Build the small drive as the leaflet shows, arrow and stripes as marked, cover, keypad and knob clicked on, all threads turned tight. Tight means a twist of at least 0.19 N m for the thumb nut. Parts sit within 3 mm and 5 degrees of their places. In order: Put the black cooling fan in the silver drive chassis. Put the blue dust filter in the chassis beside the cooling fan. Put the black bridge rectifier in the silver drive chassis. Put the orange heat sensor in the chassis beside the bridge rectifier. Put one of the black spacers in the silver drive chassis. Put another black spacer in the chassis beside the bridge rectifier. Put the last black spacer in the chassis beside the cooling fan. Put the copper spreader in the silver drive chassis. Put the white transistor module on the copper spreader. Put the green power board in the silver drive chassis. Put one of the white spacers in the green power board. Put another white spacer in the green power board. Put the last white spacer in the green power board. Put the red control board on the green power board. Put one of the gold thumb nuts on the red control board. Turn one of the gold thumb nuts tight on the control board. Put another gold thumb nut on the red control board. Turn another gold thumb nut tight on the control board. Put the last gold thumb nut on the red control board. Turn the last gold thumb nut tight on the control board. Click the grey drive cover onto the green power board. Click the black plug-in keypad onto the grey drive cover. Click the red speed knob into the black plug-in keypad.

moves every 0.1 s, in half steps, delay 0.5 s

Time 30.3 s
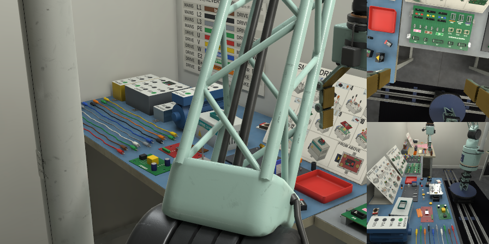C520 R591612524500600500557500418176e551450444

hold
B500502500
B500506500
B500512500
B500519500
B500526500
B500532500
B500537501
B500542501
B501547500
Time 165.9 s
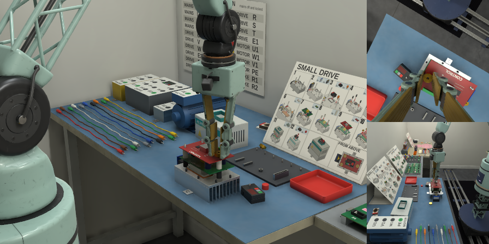C520 R521649605500600501417500556023e488457568

hold
R500500500502482499500
R500500500502450499500
R500498500500428500500
R500498500500422500500
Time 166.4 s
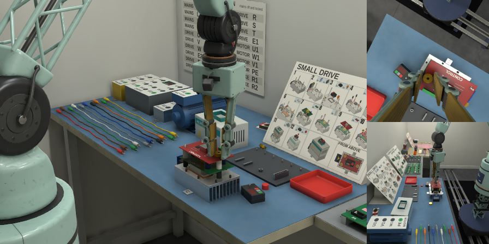C520 R521649605499600500416500555029e488457568

R500500500500420500500
R500500500500420500500
R500502500500422500500
R499500498500422500500
R500500500500422500500
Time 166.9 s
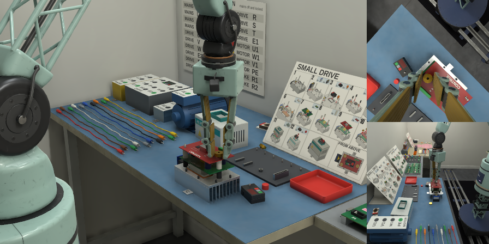C520 R521649605500600500402500518029e488457568

R500500500500422500500
R500500500500420500500
R500500500500420500500
R500500500500420500500
R500500500500418500500
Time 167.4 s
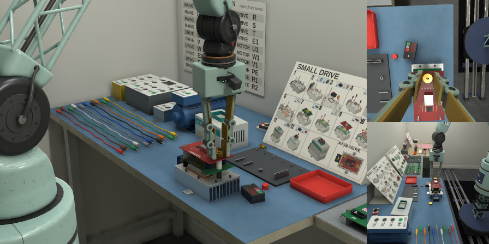C520 R521649605500600500416500445030e488457568

R500500500500418500500
R500500500500418500500
R500500500500418500500
R500500500500420500500
R500500500500420500500
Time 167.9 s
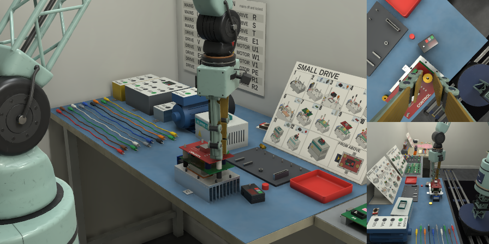C520 R521649605500600500470500405029e488457568

R500500500500418500500
R500500500500418500500
R500500500500418500500
R500500500500418500500
R500500500500420500500
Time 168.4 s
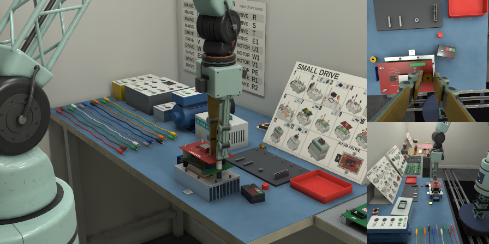C520 R521649605500600500546500411029e488457568

R500500500500422500500
R500500500500422500500
R500500500500422500500
R500500500500422500500
R500500500500422500500
